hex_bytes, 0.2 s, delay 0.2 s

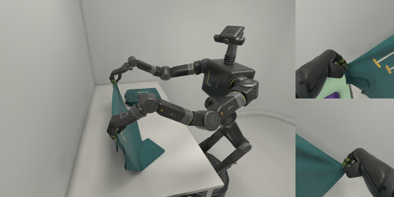R -261 488 1141, -25 97 -5, -95 -25 -18, 0, tips 12 47 120, 17 60 126, 2 60 125, -12 53 122, -27 55 109. L -143 488 540, -25 97 -5, 95 25 18, 0, tips 16 -50 120, 19 -62 127, 3 -55 124, -12 -51 122, -27 -53 109. Base. Camera 784, 0 48 88, 100 0 0

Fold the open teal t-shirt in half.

7FB833763800800800FEC8008008008008008008008008008008008008008008007FE7D0759800800800FFF800800800800800800800800800800800800800800800800800800
